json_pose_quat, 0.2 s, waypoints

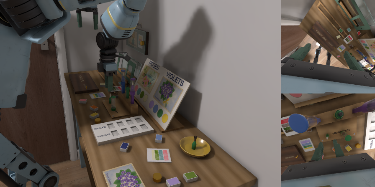R 344 -271 92, 0 0 -100, -53 -85 0, 33. L 499 15 321, 0 0 -100, 0 -100 0, 110. Base. Camera -281 -859 443, 76 50 -41, 57 -82 4
{"right": {"position": [0.344, -0.271, 0.092], "rotation": [0.001, 0.962, -0.274, 0.001], "gripper": 0.033}, "left": {"position": [0.499, 0.015, 0.321], "rotation": [0.000, 1.000, 0.001, 0.000], "gripper": 0.110}, "base": [0.000, 0.000, 0.000]}

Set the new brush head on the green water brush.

{"right": {"position": [0.346, -0.270, 0.081], "rotation": [-0.002, 0.962, -0.274, 0.002]}, "left": {"position": [0.498, 0.014, 0.321]}}
